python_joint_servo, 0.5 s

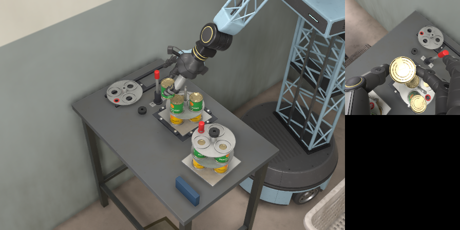R joints -46 49 -34 114 121 -5 27, 752 108 244, 48 -30 -82, -53 -85 0, 49, tips 0 -37 176, 30 94 176, 0 35 178, -30 96 176. Torso joints 704. Base. Camera 1225 1204 1324, -28 -63 -72, -91 41 0
arm.servo_j([-0.795, 0.853, -0.586, 1.995, 2.107, -0.083, 0.463])
arm.gripper.move(0.049)
arm.move_thumb(0.000, -0.037, 0.176)
arm.move_index(0.030, 0.094, 0.176)
arm.move_middle(0.000, 0.035, 0.178)
arm.move_ring(-0.030, 0.096, 0.176)
torso.move(0.704)
base.move(0.000, 0.000, 0.000)

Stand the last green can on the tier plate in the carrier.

arm.servo_j([-0.631, 0.800, -0.365, 1.900, 2.505, -0.595, 0.578])
arm.gripper.move(0.034)
arm.move_thumb(0.000, -0.023, 0.173)
arm.move_middle(0.000, 0.013, 0.172)
torso.move(0.705)
